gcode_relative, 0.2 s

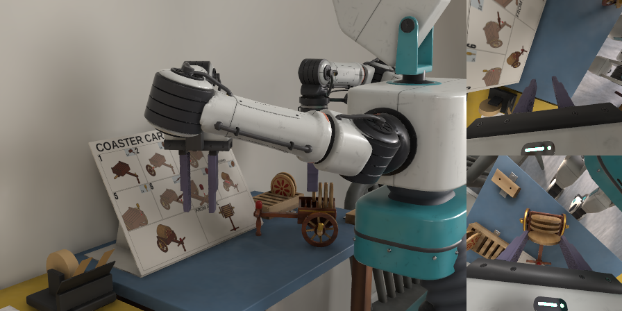R 333 -75 141, 0 0 -100, -52 86 0, 80. L 400 250 148, 0 0 -100, -86 -51 0, 40. Camera -361 1077 492, 62 -76 -21, -78 -63 -1

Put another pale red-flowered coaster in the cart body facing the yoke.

T1 G91 G1 X0.1 Y-0.9 Z-6.6 A0.0 B0.0 C0.0 S66.8
